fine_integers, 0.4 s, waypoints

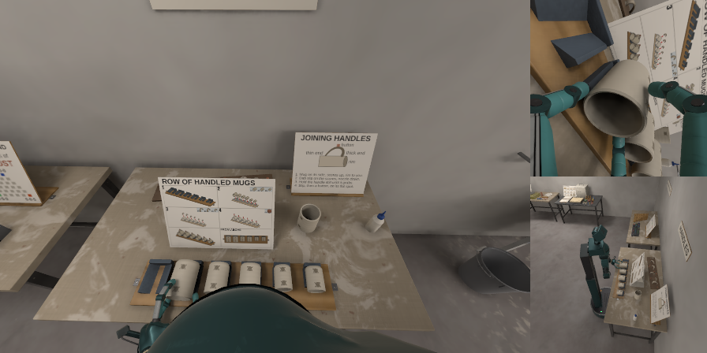R 301 214 62, 89 -33 -32, -6 -77 64, 87, tips 0 -52 152, 45 26 152, -45 26 152. Base. Head -16 48. Camera 106 -21 766, 64 -18 -74, -27 -96 0
30064,21375,6227,21171,4058,13181,8671,0,-5158,15203,4455,2572,15239,-4499,2597,15221,0,0,0,-2776,8392

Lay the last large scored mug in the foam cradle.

30008,21343,6135,21174,4021,13172,9832,0,-5727,15207,5024,2896,15236,-4996,2911,15228,43,0,11,-2748,8392
